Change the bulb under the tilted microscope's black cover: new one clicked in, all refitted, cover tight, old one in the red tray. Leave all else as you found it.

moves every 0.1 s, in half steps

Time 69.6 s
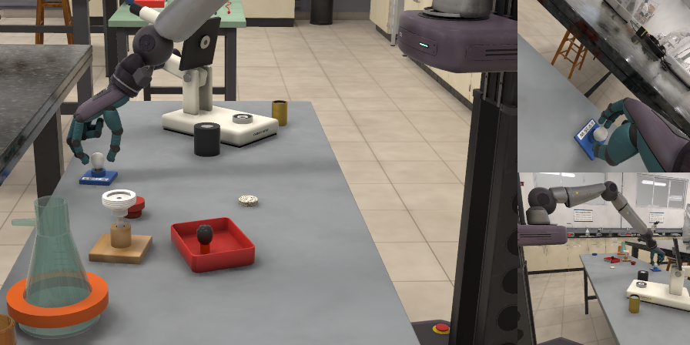C518 R426614619500600500402500479032t515523624i523570625m506569625r490540566l479539560e518503634

Rt500503500i500497500m500496500
Rt500503500i500497500m500496500
Rt500503500i500497500m500496500
Rt500503500i500497500m500496500
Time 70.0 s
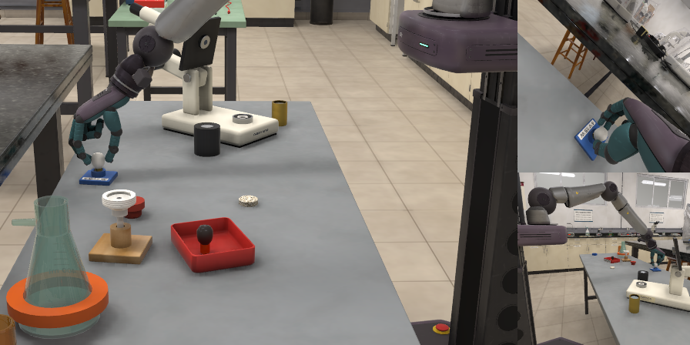C518 R426615619500600500402500479024t515527624i523566625m506564625r490540566l479539560e518503634

Rt500503500i500497500m500496500
Rt500498500i500497500m500498500
Ri500497500m500501500
Ri500497500
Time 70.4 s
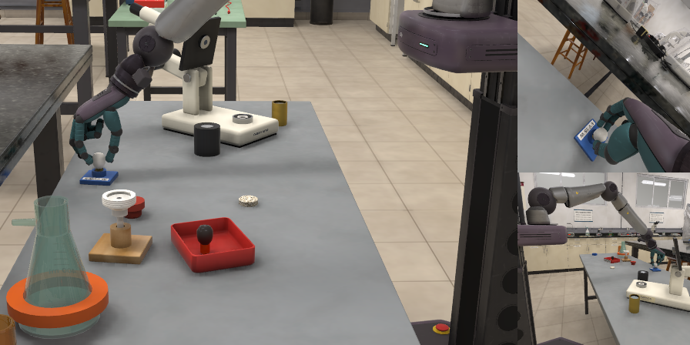C518 R426614619500600500402500479023t515525624i523562625m506563625r490540566l479539560e518503634

Rt500507499i500499500m500497499l500500499
Rt501514497i499497499m500493498r500500497l501500498
R502496501t501519495i499494498m500491497l501500497
R504480502m500491496r500500497
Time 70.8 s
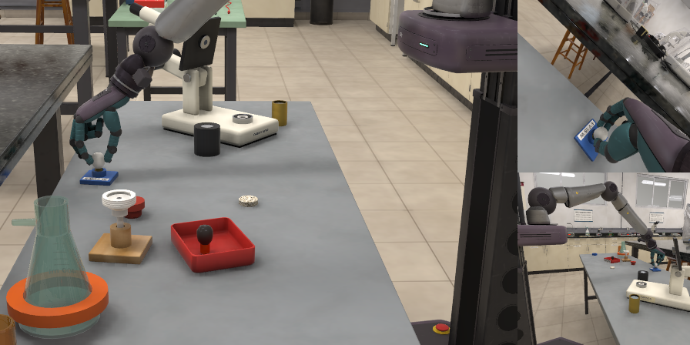C518 R426614619500600500402500479018t516530624i523562625m506563625r490540563l479539557e518503634

R502460501t501517495i499492497m500490496r500500497l501500497
R502432501m500489496
R504412505t501517495r500500497l500500498
R517398518499502506500t501518495r499500497l500500498
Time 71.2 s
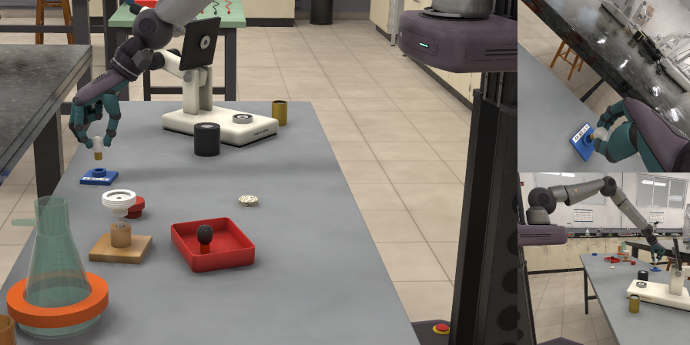C518 R426605619500600500402500479017t516529624i523561624m507562625r491540560l479539554e519497633

R535396540498504512500
R560422566496508520500r500501498l500501498
R580454587495512527500
R593478601494514531500
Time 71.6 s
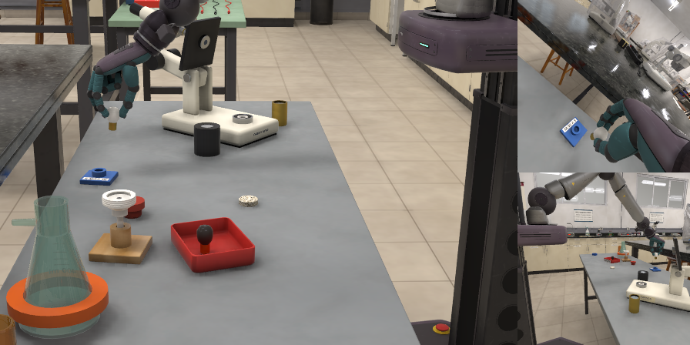C518 R434594630489599498402489484017t516529624i523561624m507562625r490541558l479540552e524481647

R600486604496514532500t501518494i499493498m499489495r499501499l500501499
R601486603497516530500
R602488601497516526500
R600490602496518520500r500501499l500501499
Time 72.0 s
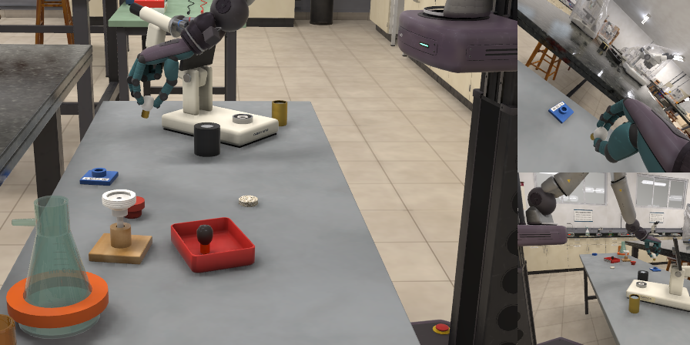C518 R449592646473596499404473493017t516530624i524561625m507562625r490542557l478541551e529476676

R600494604497520514500
R599496606499522506500
R599496606499524497500e552474560
R598496608499524490500e556466548
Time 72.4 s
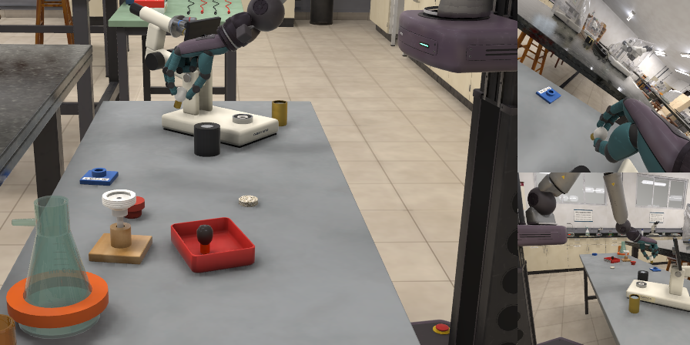C518 R464591663470595501405470505017t516530624i524561625m507562625r490542556l478542551e536473689

R597498610500526484500e559460539
R596496609498526478500e560454523
R596498609496528473500
R593498610494530469500
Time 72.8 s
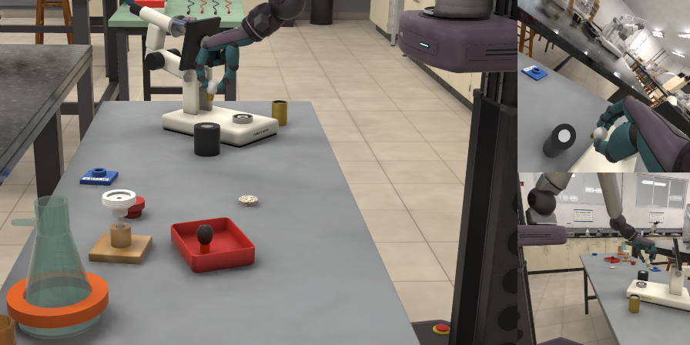C518 R479591680481598503404481519017t516530624i524561625m507562625r490542556l478542551e545466695

R592502607491532466500
R579522593492528468500
R561546572494522474500
R540560544495514484500
